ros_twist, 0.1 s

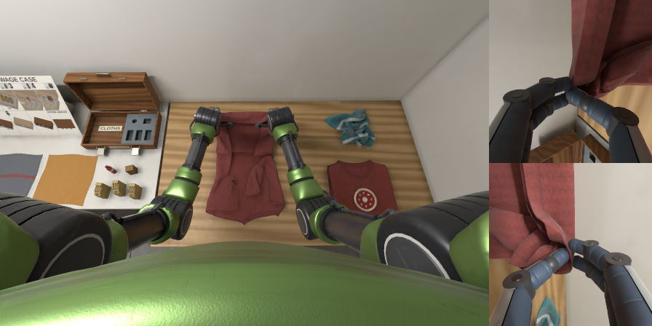R 655 -129 190, 82 0 -58, 57 9 81, 0, tips 0 -10 146, 12 6 148, -12 7 147. L 656 127 191, 82 0 -58, -57 9 -81, 0, tips 0 4 141, 12 -7 144, -12 -8 145. Base. Head 0 68. Camera 95 -1 1021, 37 0 -93, 0 -100 0

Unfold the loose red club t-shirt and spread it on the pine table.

right_twist: {linear: {x: -0.001, y: 0.003, z: 0.001}, angular: {x: 0.00, y: 0.00, z: 0.00}}
right_gripper: {position: 0.000}
right_thumb: {thumb_x: 0.000, thumb_y: 0.000, thumb_z: 0.000}
right_index: {index_x: 0.000, index_y: 0.000, index_z: 0.000}
right_middle: {middle_x: 0.000, middle_y: 0.000, middle_z: 0.000}
left_twist: {linear: {x: -0.001, y: 0.004, z: 0.000}, angular: {x: 0.00, y: 0.00, z: 0.00}}
left_gripper: {position: 0.000}
left_thumb: {thumb_x: 0.000, thumb_y: 0.000, thumb_z: 0.000}
left_index: {index_x: 0.000, index_y: 0.000, index_z: 0.000}
left_middle: {middle_x: 0.000, middle_y: 0.000, middle_z: 0.000}
cmd_vel: {linear: {x: 0.162, y: -0.004}, angular: {z: -0.01}}
head: {pan: 0.00, tilt: 0.00}
